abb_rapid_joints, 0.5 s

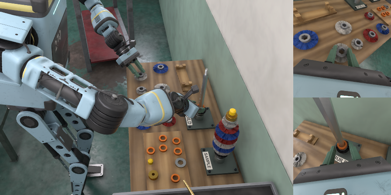R joints 81 30 -108 75 31 -12 -125, 615 -106 94, 62 50 -61, 63 -78 0, 42. L joints 32 58 -73 115 -4 -24 -125, 372 184 42, 60 -50 -62, -64 -77 1, 32. Torso joints 508. Base. Camera 411 -938 971, -1 71 -70, 100 -1 -2
T_ROB_R: MoveAbsJ [80.6,29.9,-107.5,74.6,30.8,-12.1,-125.3], vmax, fine, tool0;
T_ROB_R: g_MoveTo 41.8;
T_ROB_L: MoveAbsJ [32.2,58.3,-72.8,114.6,-3.7,-24.4,-124.9], vmax, fine, tool0;
T_ROB_L: g_MoveTo 31.6;
Set_torso [507.7];
Set_base [0.0,0.0,0.0];

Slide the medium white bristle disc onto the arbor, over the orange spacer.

T_ROB_R: MoveAbsJ [72.2,47.3,-100.0,91.7,22.6,-14.2,-127.4], vmax, fine, tool0;
T_ROB_L: MoveAbsJ [47.2,52.1,-74.2,121.1,13.8,-40.9,-132.0], vmax, fine, tool0;
T_ROB_L: g_MoveTo 0.0;
